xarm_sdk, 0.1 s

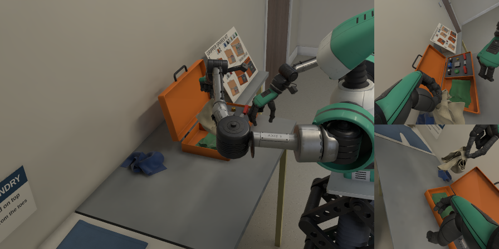R 384 -212 938, 0 0 -100, 81 58 0, 52, tips 15 13 125, 24 81 126, 6 80 125, -10 40 66, -21 39 59. L 534 -72 1085, 5 -7 -100, -57 82 -9, 0, tips 17 -43 122, 23 -53 123, 6 -56 124, -10 -43 56, -22 -42 51. Base. Camera -27 1258 1838, 40 -76 -51, -90 -43 -6
right.set_servo_cartesian([384.1, -212.1, 937.7, 180.0, -0.2, 125.5])
right.set_gripper_position(462)
right.move_thumb(15.3, 13.5, 124.6)
right.move_index(23.6, 80.9, 125.8)
right.move_middle(6.1, 80.4, 125.4)
right.move_ring(-10.0, 40.0, 66.4)
right.move_little(-21.0, 39.0, 59.4)
left.set_servo_cartesian([533.7, -71.6, 1084.9, -175.0, -0.2, -145.3])
left.set_gripper_position(0)
left.move_thumb(16.6, -43.3, 122.3)
left.move_index(23.0, -53.1, 123.4)
left.move_middle(6.2, -56.3, 124.3)
left.move_ring(-10.4, -42.5, 56.1)
left.move_little(-21.6, -41.7, 51.2)
base.move(0.0, 0.0, 0.0)

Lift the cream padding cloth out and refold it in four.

right.set_servo_cartesian([383.5, -212.1, 937.9, 180.0, -0.1, 125.5])
right.set_gripper_position(464)
right.move_thumb(15.3, 13.2, 124.6)
right.move_index(23.6, 80.7, 125.8)
right.move_middle(6.1, 80.0, 125.4)
right.move_ring(-10.8, 40.2, 66.2)
right.move_little(-21.5, 38.9, 59.0)
left.set_servo_cartesian([532.9, -71.9, 1085.2, -175.0, -0.2, -145.3])
left.set_gripper_position(1)
left.move_thumb(16.3, -51.5, 119.0)
left.move_index(22.4, -50.5, 122.4)
left.move_middle(5.9, -50.7, 121.9)
left.move_ring(-10.6, -42.9, 55.8)
left.move_little(-21.2, -41.7, 51.2)
base.move(-14.4, 42.4, -0.1)
